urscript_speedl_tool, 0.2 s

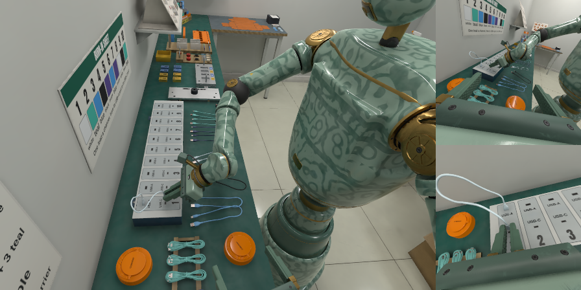R -104 627 452, -76 65 -7, -10 -1 100, 9. L 96 490 199, -36 20 91, 93 1 37, 110. Base. Camera 717, 6 66 75, 100 -9 0

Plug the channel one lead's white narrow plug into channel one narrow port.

speedl(in_tool([-0.011, -0.002, 0.007, 0.05, 0.03, 0.06]), a=5) # right
rq_move(254) # right
speedl(in_tool([0.000, 0.000, 0.000, 0.00, 0.00, 0.00]), a=5) # left
rq_move(0) # left
set_base([0.000, 0.000, 0.00])
